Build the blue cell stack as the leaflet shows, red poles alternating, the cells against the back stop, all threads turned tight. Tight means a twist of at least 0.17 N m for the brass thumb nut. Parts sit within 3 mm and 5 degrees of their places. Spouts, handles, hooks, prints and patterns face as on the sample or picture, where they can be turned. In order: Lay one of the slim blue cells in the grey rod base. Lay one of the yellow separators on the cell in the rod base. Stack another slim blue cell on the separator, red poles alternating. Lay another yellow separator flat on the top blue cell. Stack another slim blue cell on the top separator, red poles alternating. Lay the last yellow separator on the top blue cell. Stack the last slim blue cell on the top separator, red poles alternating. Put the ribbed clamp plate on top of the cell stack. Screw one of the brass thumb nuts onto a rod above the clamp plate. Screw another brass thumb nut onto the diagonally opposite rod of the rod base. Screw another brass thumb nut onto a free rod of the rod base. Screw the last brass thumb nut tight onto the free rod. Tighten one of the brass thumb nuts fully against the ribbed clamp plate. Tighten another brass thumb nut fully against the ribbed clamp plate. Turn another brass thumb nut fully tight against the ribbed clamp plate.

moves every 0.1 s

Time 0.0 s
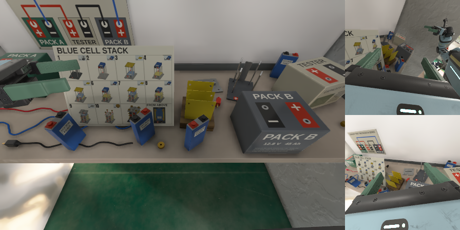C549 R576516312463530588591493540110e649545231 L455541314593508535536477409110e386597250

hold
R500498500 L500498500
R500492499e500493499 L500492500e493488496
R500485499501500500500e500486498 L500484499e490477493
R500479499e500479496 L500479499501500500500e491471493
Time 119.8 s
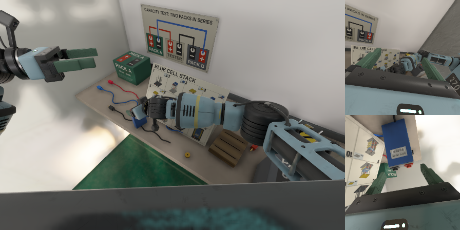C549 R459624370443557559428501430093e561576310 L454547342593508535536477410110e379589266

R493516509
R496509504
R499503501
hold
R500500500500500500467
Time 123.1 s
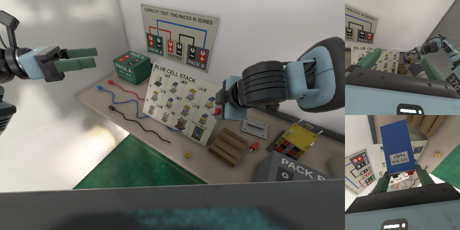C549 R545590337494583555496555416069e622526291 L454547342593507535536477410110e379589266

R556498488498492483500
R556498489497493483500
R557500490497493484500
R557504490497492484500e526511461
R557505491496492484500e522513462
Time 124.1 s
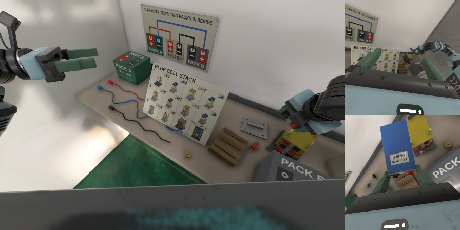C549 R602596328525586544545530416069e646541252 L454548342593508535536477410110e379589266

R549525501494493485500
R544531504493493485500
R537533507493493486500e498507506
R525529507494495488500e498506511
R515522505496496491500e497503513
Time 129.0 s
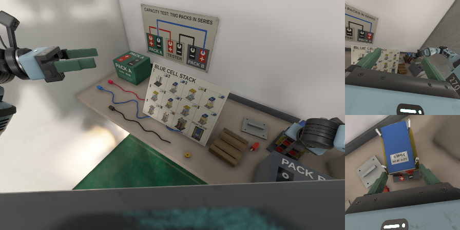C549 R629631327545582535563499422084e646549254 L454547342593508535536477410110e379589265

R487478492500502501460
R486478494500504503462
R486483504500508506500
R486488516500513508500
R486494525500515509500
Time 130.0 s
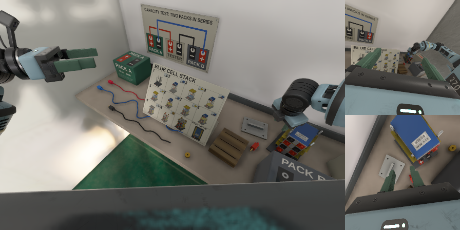C549 R616624346534593516521509403040e638545274 L454547342593508535536477410110e379589266

R492511527499517507500
R493513527499517507500
R494516525499517506500
R493519523499516505500
R494521521498517505500
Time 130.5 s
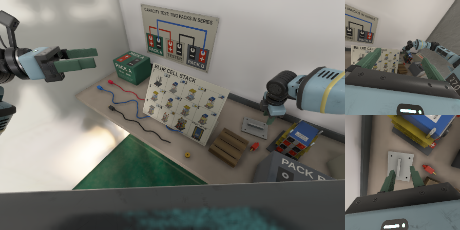C549 R612633360527596503488507401040e626550289 L454547342593508535536477410110e379589266

R495523519498517505500
R496526516498517504500
R496526513498516503500
R498522508498513502500
R499515504499509502500
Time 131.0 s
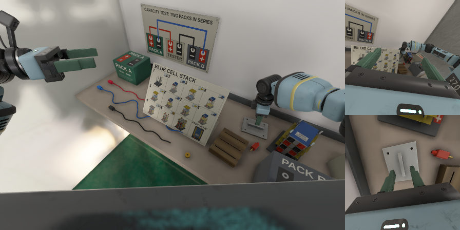C549 R610646366520598492460501409040e612561300 L454547342593508535536477410110e379589265

R500508501499505501500
hold
hold
hold
hold
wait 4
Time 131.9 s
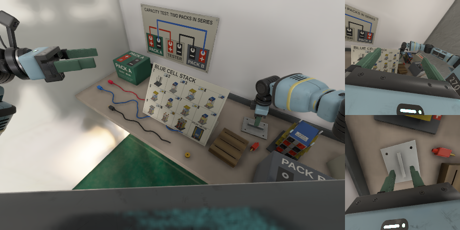C549 R610647367519598491457500410040e610563301 L454547342593507535536477410110e379589266

R504511500
R507521499500499499500
R506524498
R504519499
R503512499
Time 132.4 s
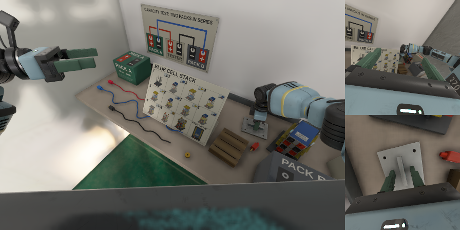C549 R612656366520598491458500409040e607568301 L454547342593508535536477410110e379589265

hold
hold
R500500499500500500467
hold
R500500500
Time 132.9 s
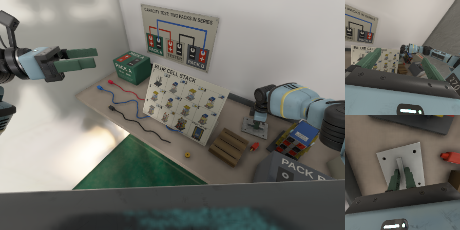C549 R613657366520598491458500409012e607569301 L454547342593508535536477410110e379589266

hold
hold
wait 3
R500490500e506489500
R500479501501499500500e511482498
R502468503501495501500e514479496
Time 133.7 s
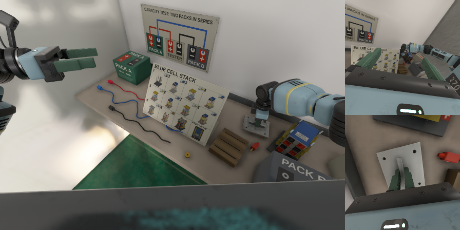C549 R613651366520598492459501409011e609565301 L454547342593507535536477410110e379589266

R503463505500491502500e513479496
R506462507500486501500
R509461510500483501500
R512460511500482501500
R515461509500482501500
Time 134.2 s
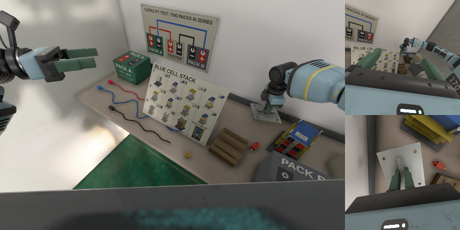C549 R617632370519598497484500401011e615555299 L454547342593507535536477410110e379589266

R517462506500482501500
R520463503501482501500
R523467496501482500500e518482486
R526472489501482500500e523483480
R524481479500482500500
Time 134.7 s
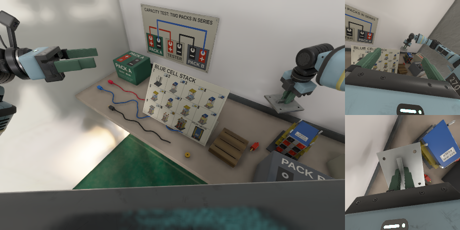C549 R630613369517598505522501402011e624546291 L454547342593507535536477410110e379589265

R521491470500482499500
R516497464501482499500
R509502461501483499500
R503506460500483499500
R499506463500483499500
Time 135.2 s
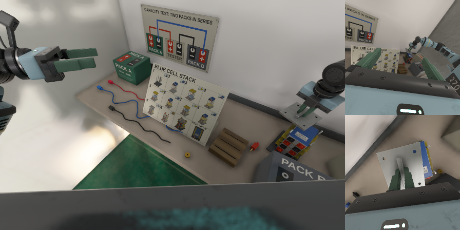C549 R636614349516598511553501415011e640545270 L454547342593507535536477410110e379589266

R497506471500486499500
R496506480500491499500
R497504490500495499500
hold
hold
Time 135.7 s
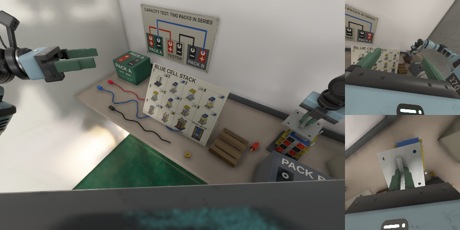C549 R635616341516598513564500423011e644546260 L454547342593508535536477410110e379589265

hold
hold
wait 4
R511501495
R521504491
R520507491
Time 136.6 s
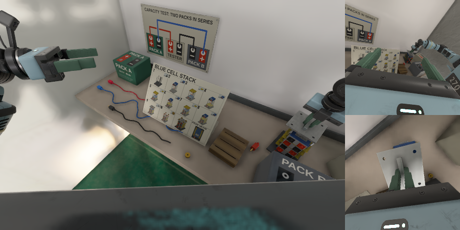C549 R639617339516598513563500423011e645547257 L454547342593507535536477410110e379589265

R512509495
R505509498
R501508499
R500508500
R500508500
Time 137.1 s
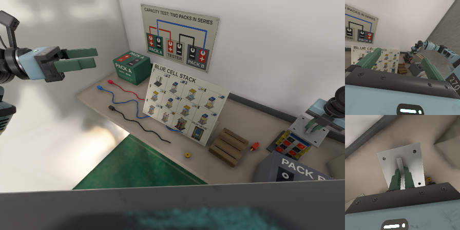C549 R642622338516598513563500423011e645548257 L454547342593508535536477410110e379589265

R500509500
R500508500
R500504499
hold
R499499500
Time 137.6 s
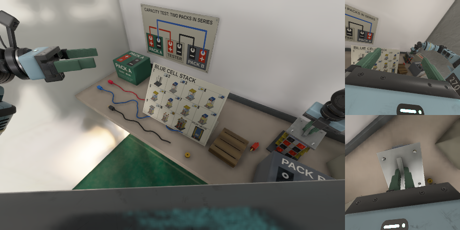C549 R643626338516598513563500423011e645548257 L454547342593508535536477410110e379589265

hold
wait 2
R499500500
R498500500
hold
hold
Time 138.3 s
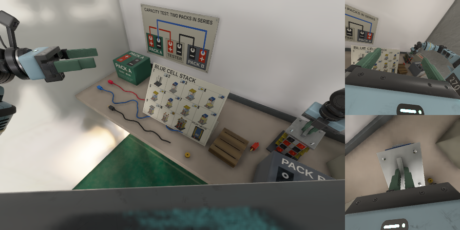C549 R642626338516598513563500423011e645548258 L454547342593508535536477410110e379589265

hold
R500501500501501500521
hold
hold
R500500500
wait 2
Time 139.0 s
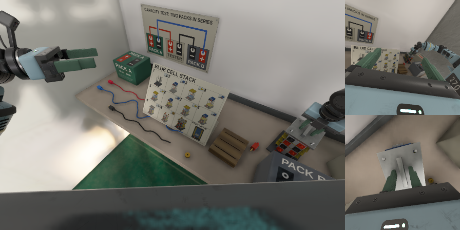C549 R642627338516598514563501422032e645549258 L454547342593508535536477410110e379589266

R498490498
R496479495499499500510
R495473484496497502500
R495473470494494504500
R496482457492493506500
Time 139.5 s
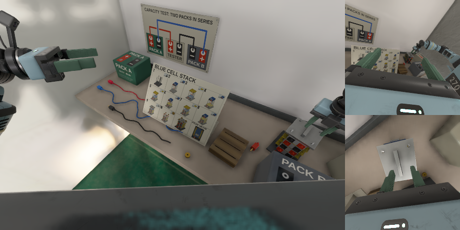C549 R640616331513599510566499425042e647547250 L454547342593507535536477410110e379589265

R498494450491492507500
R499512451490491507500
R499528456490491507500
R498540465491492508500
R499546475492492508500
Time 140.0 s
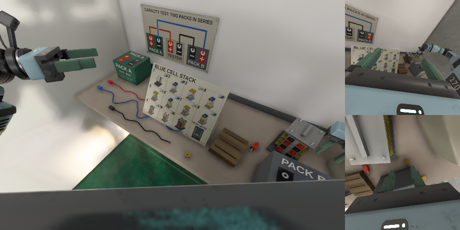C549 R639622309501600495577496436042e649548237 L454547342593507535536477410110e379589266

R499549483492492508500
R499548489492492508500
R499540494494494506500
R499528497496496504500e497504521
R500514499
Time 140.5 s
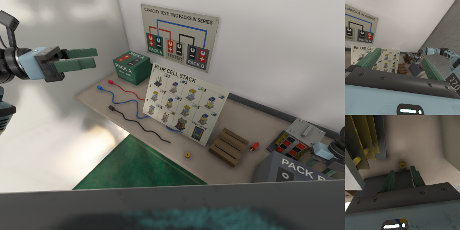C549 R638648300488597479585499448042e647551247 L454547342593508535536477410110e379589265

hold
R500500499500500500500
hold
hold
hold
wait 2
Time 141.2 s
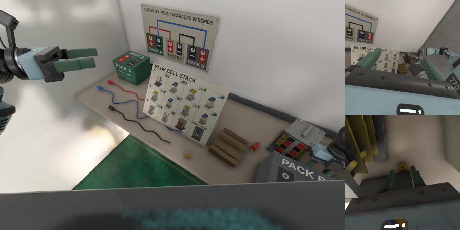C549 R639648301488597479585500448042e647551248 L454547342593508535536477410110e379589265

R497510497
R495521495500499501500
R496523495
R498519496
R499511497
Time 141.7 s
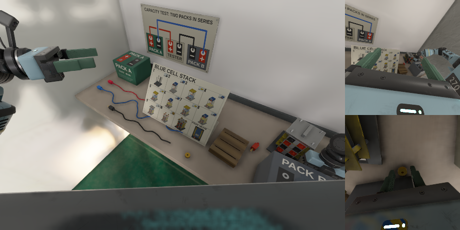C549 R637658298487597479586501449042e646553251 L454547342593508535536477410110e379589265

R499504499
hold
R500500500500500500472
hold
hold
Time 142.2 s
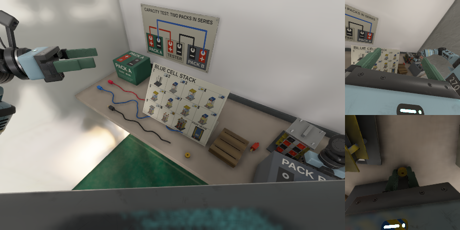C549 R637658298487597479586501449024e646553252 L454547342593507535536477410110e379589265

hold
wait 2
R500491500
R500480500
R500472502
R500466504
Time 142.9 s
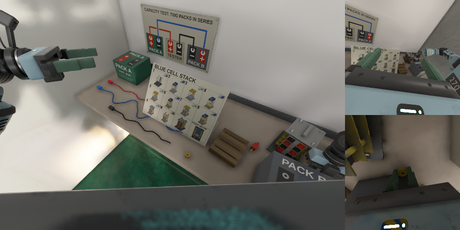C549 R637651299487597479586501449023e647551247 L454547342593507535536477410110e379589265

R500460509
R501456515
R501456518
R501456520
R502457522
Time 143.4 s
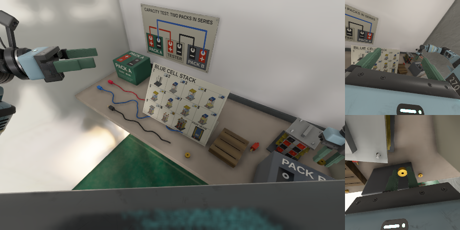C549 R637627307487597479586500449023e648548244 L454547342593507535536477410110e379589265

R502459525
R502467530
R503478532e493491530
R502497524
R502511514
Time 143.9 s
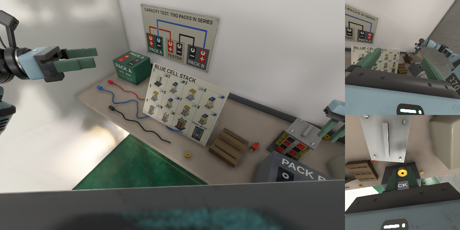C549 R639613322487597479586500449023e645545256 L454547342593507535536477410110e379589265

R501513504
hold
hold
hold
hold
hold
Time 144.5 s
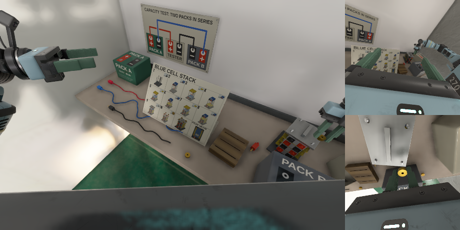C549 R639616323488597479586500449023e645546258 L454547342593508535536477410110e379589265

hold
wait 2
R500508499
R500515498
R500515498
R500512499
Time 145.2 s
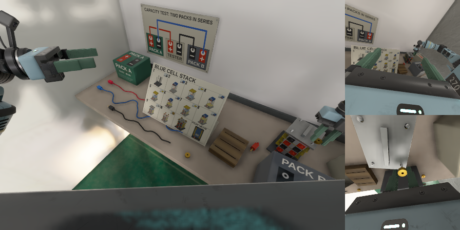C549 R639622322488597479586500449023e645547259 L454547342593508535536477410110e379589265

R500509500
R500507500
R500508500
R500510500
hold
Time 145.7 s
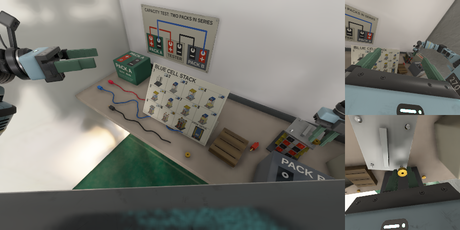C549 R639623323488597479586500449023e645547260 L454547342593507535536477410110e379589266

hold
hold
hold
R500511500500500501510
hold
R500504501501500500500
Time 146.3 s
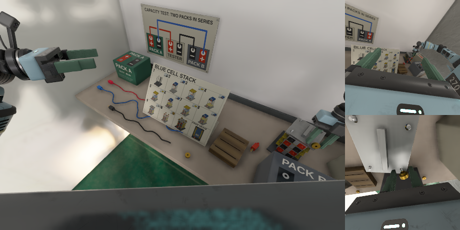C549 R639626322487597478586500449033e644548260 L454547342593508535536477410110e379589265

hold
R500498499
R501499500503500498500
R501500501507500496500
R501501500510500494500
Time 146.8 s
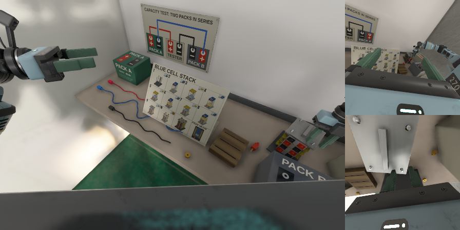C549 R639625322490598484586500449033e645547256 L454547342593508535536477410110e379589265

R501500500512501493500
R500499501511501494500
R500500501507500495500
hold
R500501500501500500500
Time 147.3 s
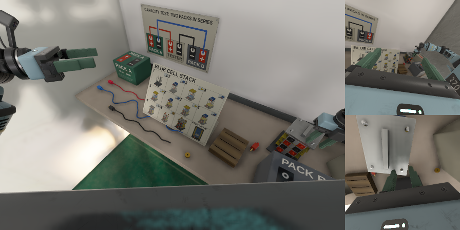C549 R639626322500600500586500449033e647548249 L454547342593507535536477410110e379589266

hold
hold
R500500500500486500500
R500500500500473499500
R500500500500469499500
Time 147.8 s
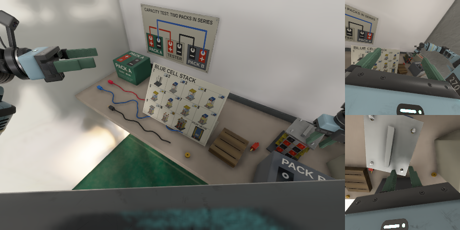C549 R639625322500600500594500467033e648548248 L454547342593507535536477410110e379589265

R500500500500471500500
R500500500500482500500
hold
R500501500500499500500
hold
